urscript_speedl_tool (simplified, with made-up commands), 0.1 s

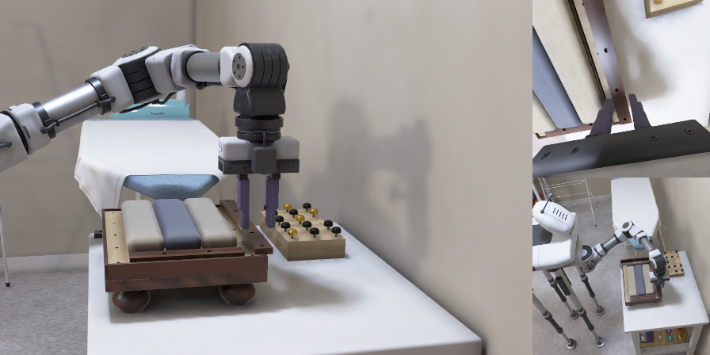R -7 271 995, 0 100 -1, 97 0 24, 28. Base. Camera 384, 0 20 98, 100 -2 0

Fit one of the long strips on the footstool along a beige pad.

speedl(in_tool([0.198, 0.093, -0.020, 0.00, 0.00, 0.00]), a=5)
rq_move(189)
set_base([0.000, 0.000, 0.00])
